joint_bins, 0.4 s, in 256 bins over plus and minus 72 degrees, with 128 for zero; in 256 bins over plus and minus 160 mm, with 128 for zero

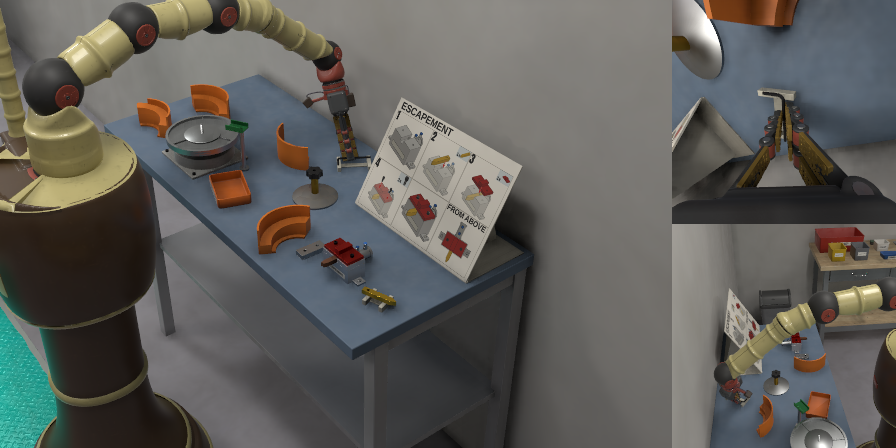R joints -11 70 15 44 -28 59 53, 808 44 28, 0 -41 -91, 43 82 -37, 4. Torso joints 389. Base. Camera -356 -1879 1380, 41 71 -58, 86 -51 -1

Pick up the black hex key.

128 118 129 134 129 131 126 0 128 128 128 128
